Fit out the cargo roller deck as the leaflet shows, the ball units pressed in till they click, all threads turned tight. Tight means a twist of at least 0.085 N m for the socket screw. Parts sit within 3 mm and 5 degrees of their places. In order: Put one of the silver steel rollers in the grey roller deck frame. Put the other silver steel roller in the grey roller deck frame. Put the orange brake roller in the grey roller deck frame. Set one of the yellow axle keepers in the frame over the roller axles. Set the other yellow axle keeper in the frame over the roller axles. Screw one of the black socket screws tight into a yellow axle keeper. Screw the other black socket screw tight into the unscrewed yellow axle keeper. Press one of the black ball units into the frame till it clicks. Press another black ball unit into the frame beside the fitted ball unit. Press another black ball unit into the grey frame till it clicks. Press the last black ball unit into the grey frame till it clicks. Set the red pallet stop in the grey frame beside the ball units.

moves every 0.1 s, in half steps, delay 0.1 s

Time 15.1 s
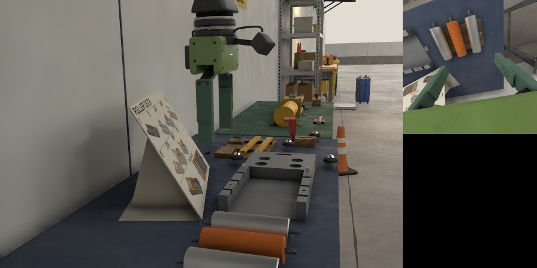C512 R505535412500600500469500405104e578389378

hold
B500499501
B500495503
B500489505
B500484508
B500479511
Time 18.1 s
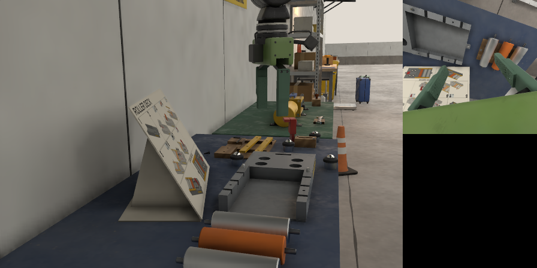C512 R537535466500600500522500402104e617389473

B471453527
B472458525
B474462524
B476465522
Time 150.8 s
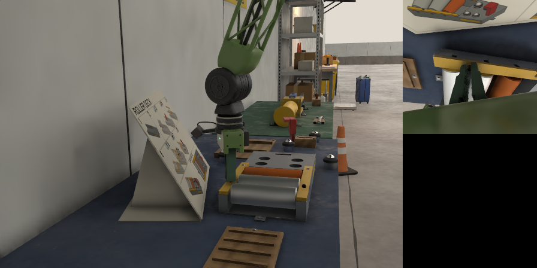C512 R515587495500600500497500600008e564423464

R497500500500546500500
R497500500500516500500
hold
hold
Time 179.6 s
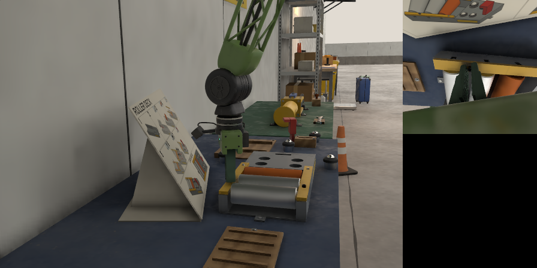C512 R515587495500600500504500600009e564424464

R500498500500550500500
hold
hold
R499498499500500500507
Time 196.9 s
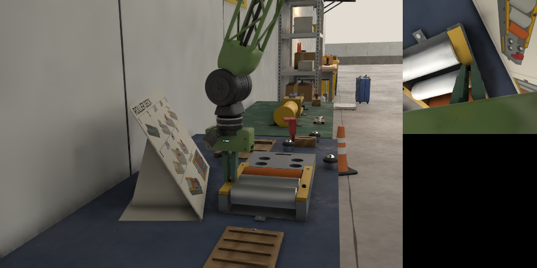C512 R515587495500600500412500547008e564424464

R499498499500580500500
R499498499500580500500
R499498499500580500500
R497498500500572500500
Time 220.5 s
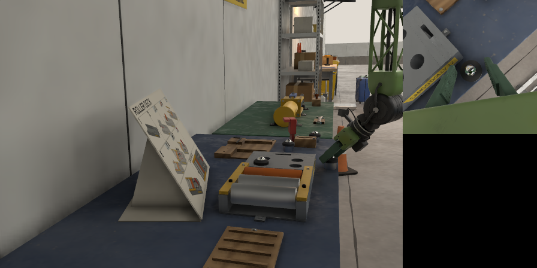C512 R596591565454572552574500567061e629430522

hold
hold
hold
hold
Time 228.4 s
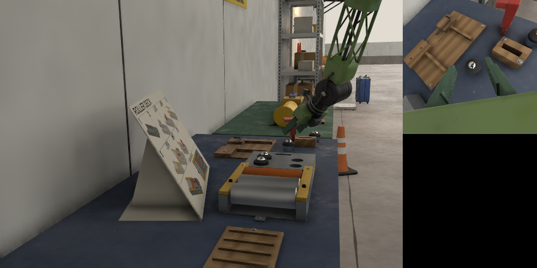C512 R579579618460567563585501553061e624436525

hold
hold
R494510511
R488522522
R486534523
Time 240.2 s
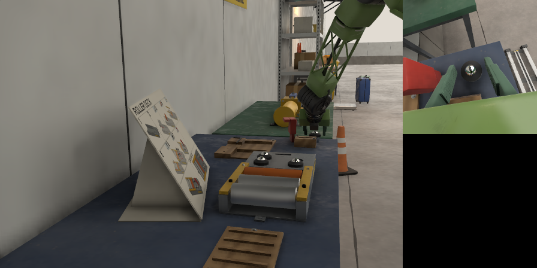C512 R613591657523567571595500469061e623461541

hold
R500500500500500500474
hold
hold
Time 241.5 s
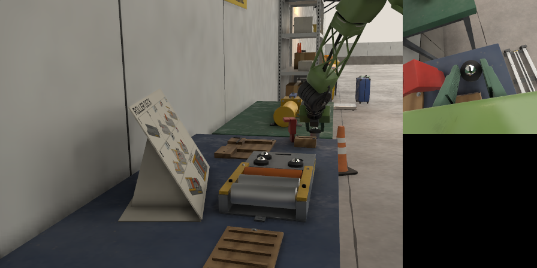C512 R612585656523567571595500469044e623457539

R467444419497504500500
R465458408497504500500
R463470403496504498500
R462474402496504498500
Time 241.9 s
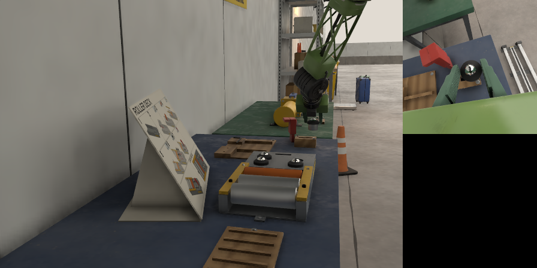C512 R605574638524568569594500467044e619443528

R462480402
R462484399497502500500
R462486399
R462490399500502500500
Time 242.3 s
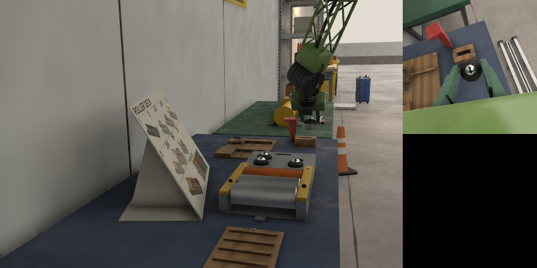C512 R596569616526570567594499465044e612432516

R461494401
R459496399
R459498399
R459500399501498499500
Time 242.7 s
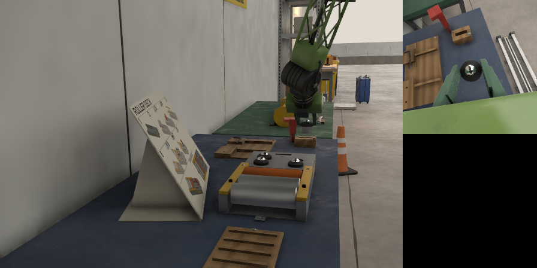C512 R587568594526569567594499465044e604425504

R461504401
R461506401501498499500
R460514403503496500500
R460520406503496500500
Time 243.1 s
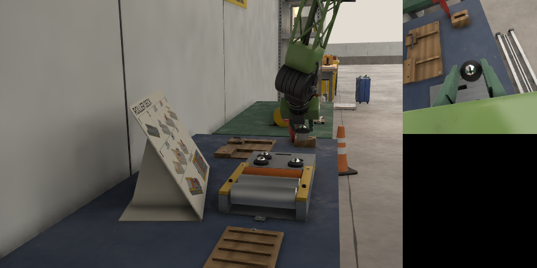C512 R577570569525568569594499467044e592421490

R465528418503496500500
R473536435
R485536463500498500500
R494530487
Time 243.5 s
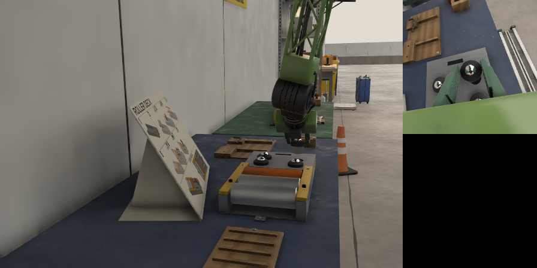C512 R571577555523567571595500469044e582424486

R500516497
hold
hold
R500500500
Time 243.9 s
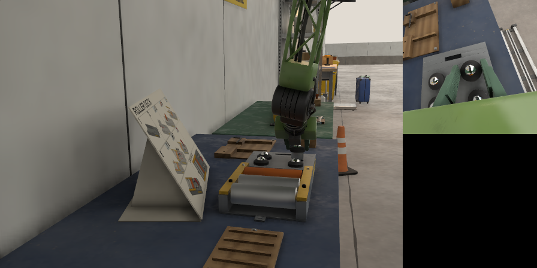C512 R571579555523567571595500470044e581426487

hold
hold
R501506499
R501516499499500501500
R500522500
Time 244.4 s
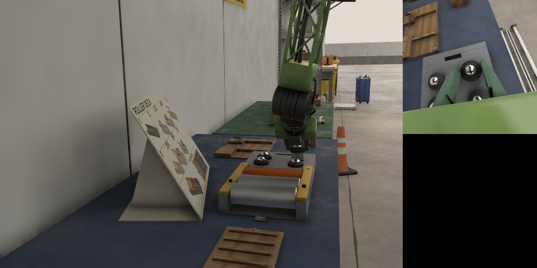C512 R571580555523567571595500469044e580426487

R500522500
R500522500
R500520500
R500518500
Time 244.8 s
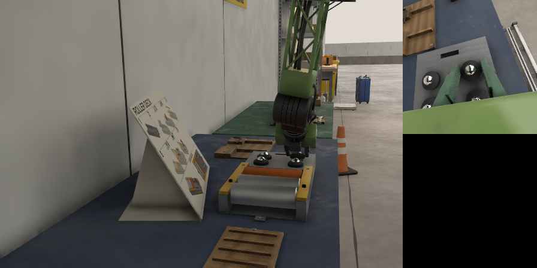C512 R571585555522568570595500470044e578430489

R500516500
R500520500
R500524500
R501524501
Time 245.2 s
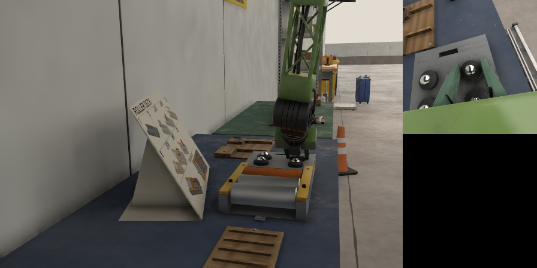C512 R571586555523566571595500469044e577432490

hold
hold
R500510500
R500500500
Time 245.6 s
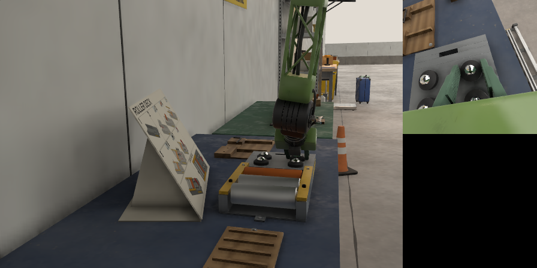C512 R571586555523566572595500470044e577432490

R500496500
hold
hold
R499498499500500500510
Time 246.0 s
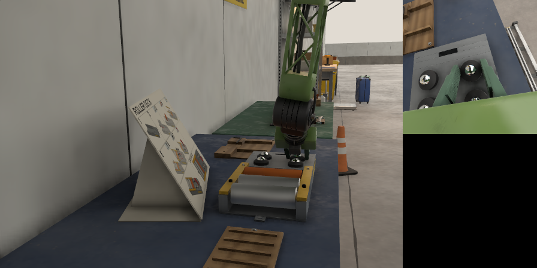C512 R571586555522568570595500470044e578431490

R499500499500500500507
hold
hold
hold
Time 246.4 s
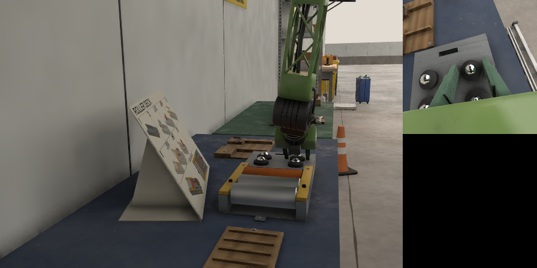C512 R571586555522568570595500470051e577431490

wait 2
R501482501
R502462509
R507450534
R510452567497500500515
R513462588
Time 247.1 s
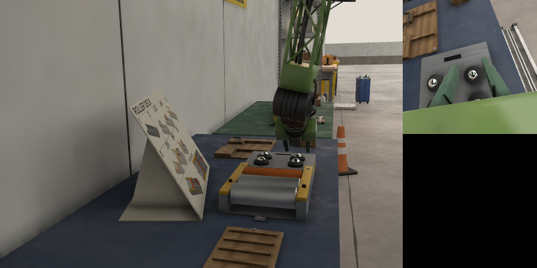C512 R572579558522568570595500470051e582426489

R515474597496500501500
R514484601496498501500
R515486603499496501500
R514490601500494500500
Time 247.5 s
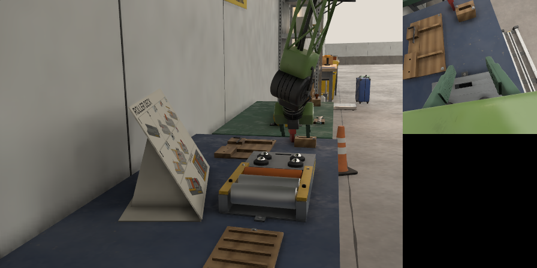C512 R575573579522570568595500470066e593425496

R514492601500494500500
R515492603501494501500
R514494604501492501500
R512494602501492501500
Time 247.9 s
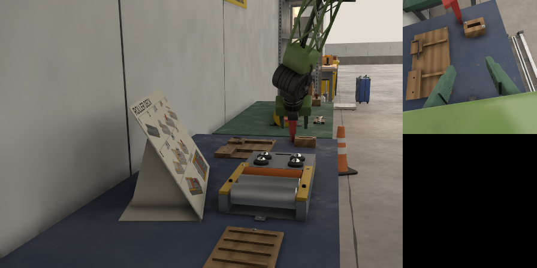C512 R579570604518570569597500475066e602430509

R512494602501492501500
R512494602503490500500
R512492602503488500500
R512492602506488500500
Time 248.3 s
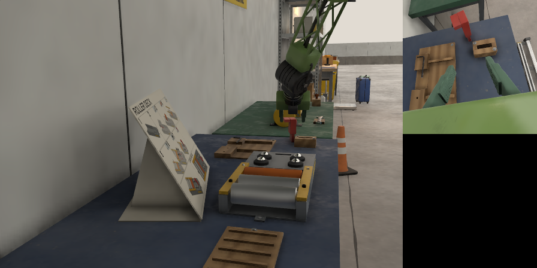C512 R582569624514570570598500480066e607435516

R512490602506490500500
R511492598506488500500
R511490593507488499500
R508490571507492499500
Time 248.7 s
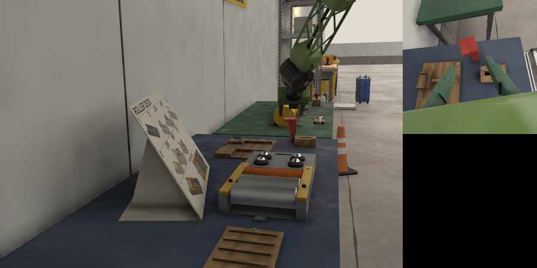C512 R585567647508568573599500488066e614443526

R504494545504494499500
R499496520
R500500506
hold
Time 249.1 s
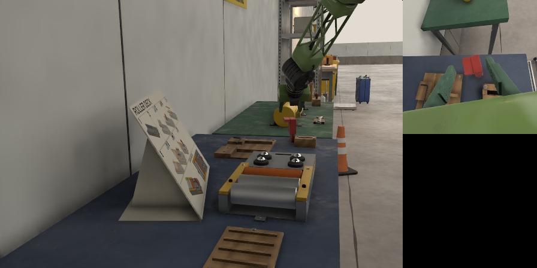C512 R587566658506566575600500493066e616447530

hold
R501508513
R503518524
R503530527500498500500
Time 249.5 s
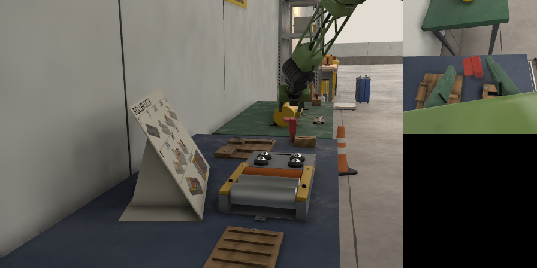C512 R587566659505565575600500493066e616448531

R503532521
R502530514
R501528507
R500516500
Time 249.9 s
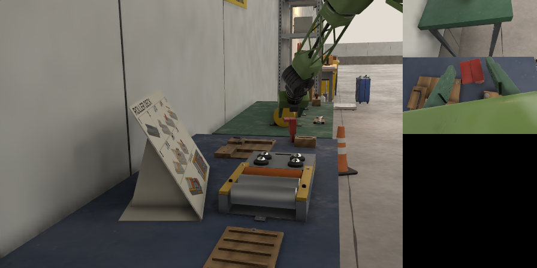C512 R587573664505566575600499494066e617455535

R500512500
hold
hold
R500500500500500500475
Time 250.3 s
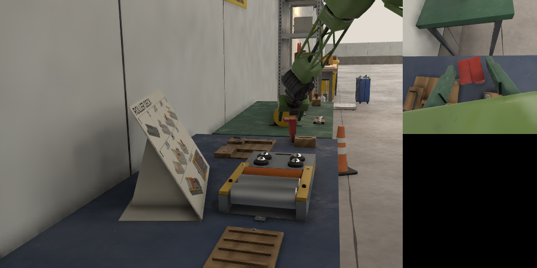C512 R587576664505565575600500494066e616457536

R500500500
hold
hold
hold
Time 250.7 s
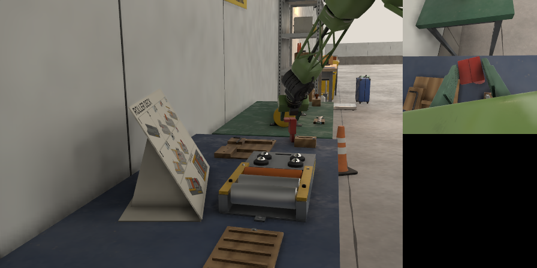C512 R587576664505565575600500494048e616457536

hold
hold
R500500500500500500490
hold
hold
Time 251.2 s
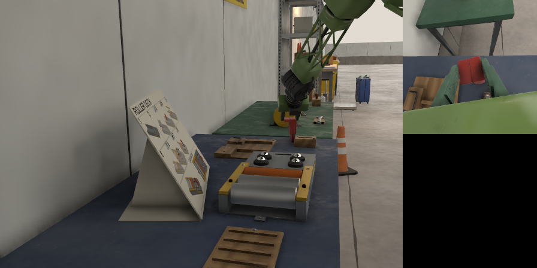C512 R587576664505565575600500494048e616457536

hold
hold
R499478499501500501500
R496456493501498501500
R493432471497490500500
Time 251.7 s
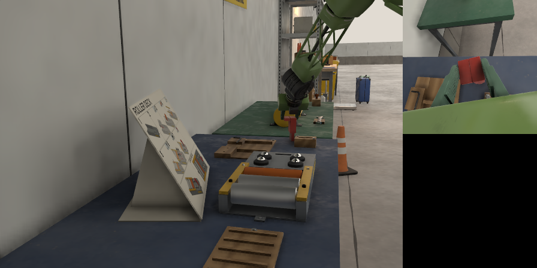C512 R587573664504565576600500494047e616456536

R484420450493480501500
R478424428490470498500
R474440412487462495500
R470456402488454492500
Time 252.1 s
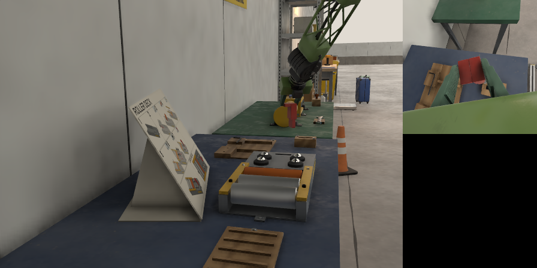C512 R582557649489570570599499516047e621436523

R472464401490450492500
R478478423492460494500
R485492446494474497500
R488496460496478498500
